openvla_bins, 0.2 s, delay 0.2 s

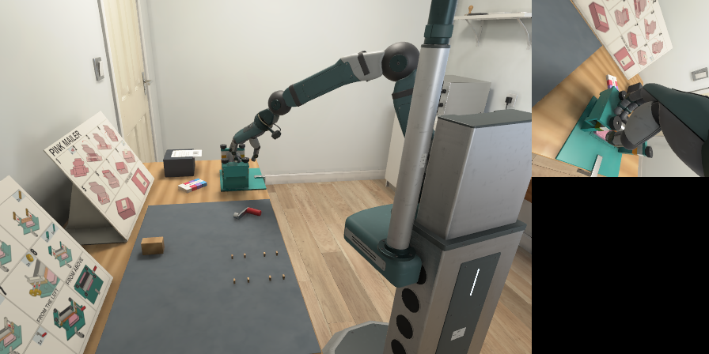R -69 -66 1194, 0 76 65, -100 -3 4, 34, tips 14 22 124, 24 71 125, 6 71 125. Base. Camera 527, 1 -92 -39

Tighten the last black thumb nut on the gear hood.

128 128 128 128 128 128 15 129 146 122 127 121 126 127 120 125 128 128 128
